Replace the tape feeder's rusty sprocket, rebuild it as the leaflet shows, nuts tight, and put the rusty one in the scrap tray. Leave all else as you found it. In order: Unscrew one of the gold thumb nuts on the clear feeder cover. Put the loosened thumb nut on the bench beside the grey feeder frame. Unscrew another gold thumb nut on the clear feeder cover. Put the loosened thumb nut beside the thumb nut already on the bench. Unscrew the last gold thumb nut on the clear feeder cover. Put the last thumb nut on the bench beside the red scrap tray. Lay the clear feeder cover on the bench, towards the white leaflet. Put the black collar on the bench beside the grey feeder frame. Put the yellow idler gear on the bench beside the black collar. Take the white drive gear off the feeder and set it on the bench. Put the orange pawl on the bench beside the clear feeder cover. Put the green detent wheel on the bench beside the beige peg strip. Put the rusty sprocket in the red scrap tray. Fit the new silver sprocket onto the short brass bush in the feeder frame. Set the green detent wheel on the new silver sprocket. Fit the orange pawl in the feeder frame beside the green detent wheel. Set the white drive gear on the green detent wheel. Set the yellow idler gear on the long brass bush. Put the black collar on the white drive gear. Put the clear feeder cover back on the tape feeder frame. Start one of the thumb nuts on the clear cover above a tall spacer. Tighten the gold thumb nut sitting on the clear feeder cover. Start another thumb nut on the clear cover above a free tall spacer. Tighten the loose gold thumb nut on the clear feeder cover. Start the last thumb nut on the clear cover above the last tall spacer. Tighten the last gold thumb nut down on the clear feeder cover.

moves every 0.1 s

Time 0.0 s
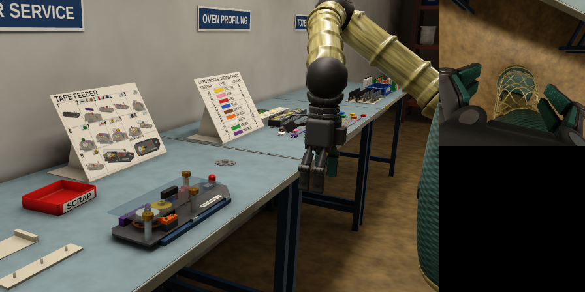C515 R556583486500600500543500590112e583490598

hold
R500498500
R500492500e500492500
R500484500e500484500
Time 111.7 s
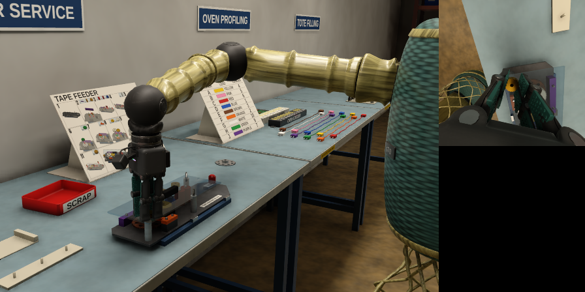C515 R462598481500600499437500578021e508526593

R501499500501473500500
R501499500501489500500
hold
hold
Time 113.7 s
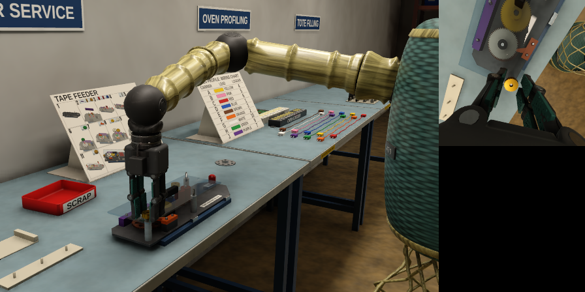C515 R462598481500600500591500458032e508520591

R500500500500550501500e500497499
R501499500500551500500
R500500500500551500500
R500500500500551500500
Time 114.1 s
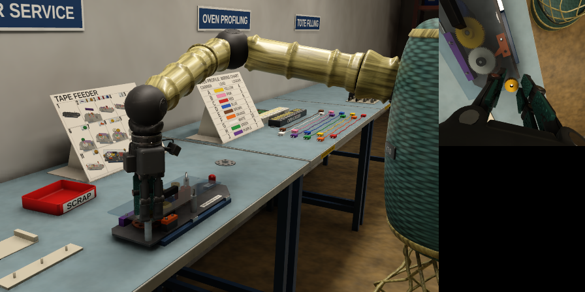C515 R462598481500600500536500407032e508517591

R500500499500551500500
R500499500500551500500e500495498
R500500500500550500500
R500500500500551500500
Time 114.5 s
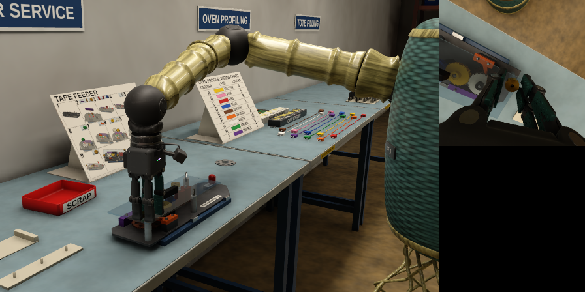C515 R462598481500600500460500408032e508514590

R500499500500551500500
R500499499500551500500e501493499
R501500500500550500500
R501500500500547500500
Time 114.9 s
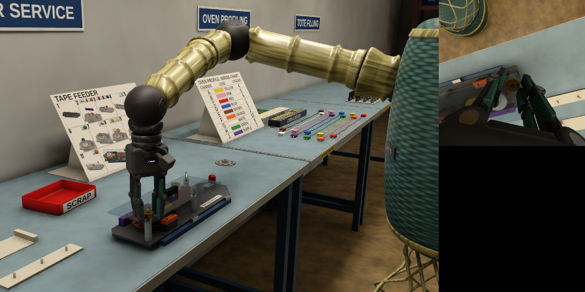C515 R462598481500600500408500462032e509511589

R500499499501542500500e500493496
R500499499501527500500
R500500500500511500500
hold
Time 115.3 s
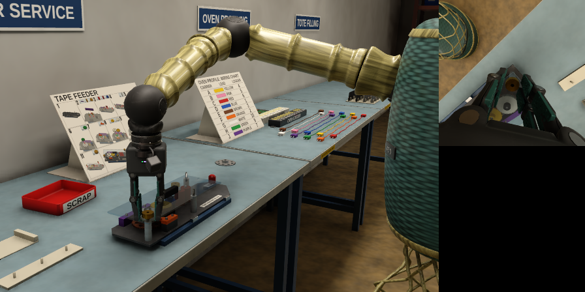C515 R462598481500600500400500494032e509509588

hold
R500500499500483500486
R500500499500466500500
R500500500500457500500
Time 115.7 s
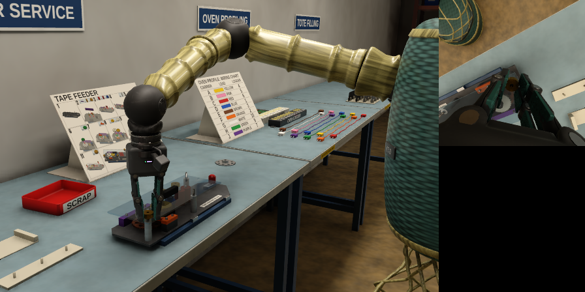C515 R462598481500600500408500462022e509510588

R501500500500452500492e500510505
R501500500500449500500
R501500500500449500500
R501500500500449500500
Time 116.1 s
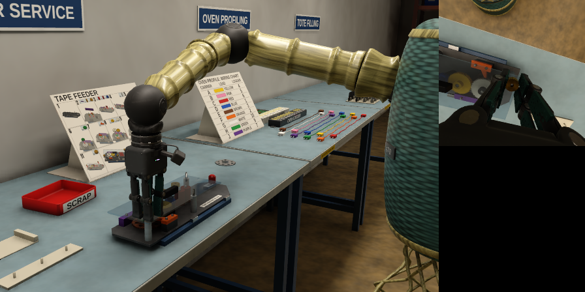C515 R462598481500600500460500408022e509513590

R501500500500449500500e499509502
R501500500500449500504
R501500500500449499500
R501500500500449499500e499509501
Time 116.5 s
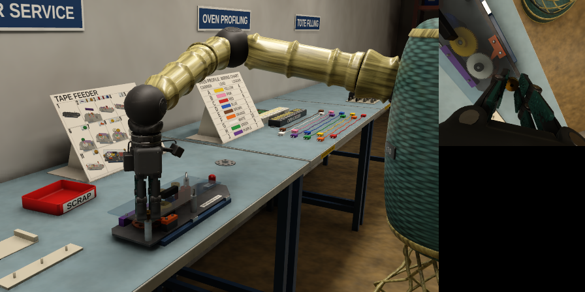C515 R462598481500600500536500407022e508516590

R501500500500449500500
R501500500500449500500
R501500500500450499500e500508503
R501500500500449499500
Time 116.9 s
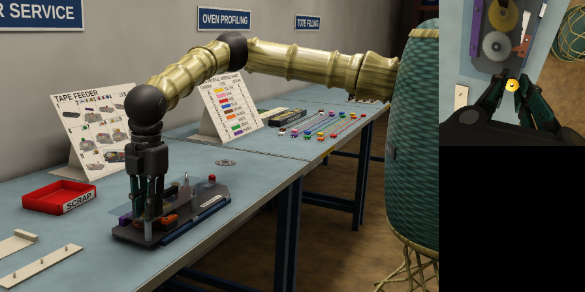C515 R462598481500600500591500458022e508519591

R501500500500449500500
R501500500500449500500e500507502
R501500500500449499500
R501500500500449499500
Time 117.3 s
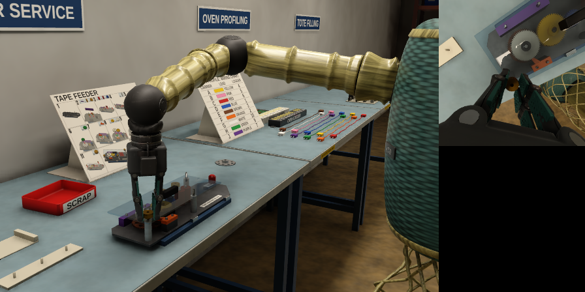C515 R462598481500600500594500534022e508522592

R501500500500449500500
R501500500501450500500e499508500
R501500500501450500500
R501501500500449499500
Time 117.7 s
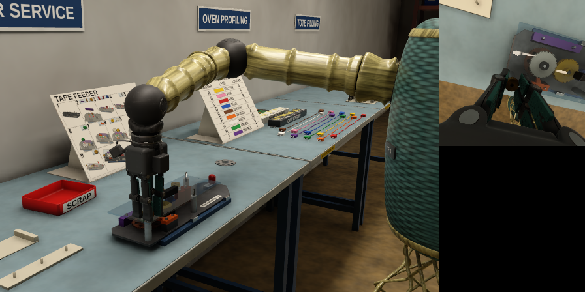C515 R462598481500600500543500590022e508524592

R501501500500449499500
R501501500500449500500
R501501500500449500500e500506501
R501500500501449500500
